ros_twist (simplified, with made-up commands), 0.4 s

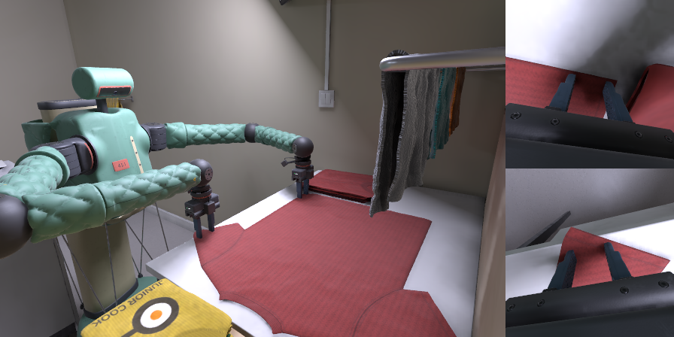R 586 -125 814, 0 0 -100, 28 96 0, 44. L 821 301 814, 1 0 -100, 29 96 0, 44. Base. Camera 1086 -845 1285, -38 88 -29, 92 39 -4

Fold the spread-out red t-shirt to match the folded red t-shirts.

right_twist: {linear: {x: 0.001, y: 0.002, z: 0.004}, angular: {x: -0.01, y: 0.00, z: 0.00}}
right_gripper: {position: 0.034}
left_twist: {linear: {x: -0.003, y: -0.010, z: 0.004}, angular: {x: 0.00, y: -0.01, z: 0.00}}
left_gripper: {position: 0.034}
cmd_vel: {linear: {x: 0.000, y: 0.000}, angular: {z: 0.000}}
